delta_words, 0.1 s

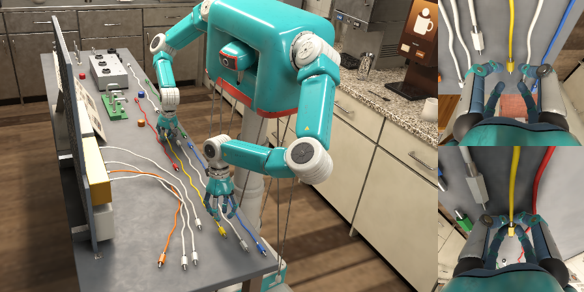R -166 867 1464, -9 97 22, -92 -16 36, 15, tips 0 -12 122, 13 0 123, 0 17 123, -16 0 123. L 60 817 936, 10 97 -22, 37 17 91, 37, tips 0 25 123, 26 0 123, 0 -25 123, -25 0 123. Base. Camera 881, 3 52 85, 100 -6 0

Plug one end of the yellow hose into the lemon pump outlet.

R left 1 down 2 away 2 tipaway 0 close 15t500511494i483500490m500480489r520500490 L right 0 close 1i500500500m500499500r500500500
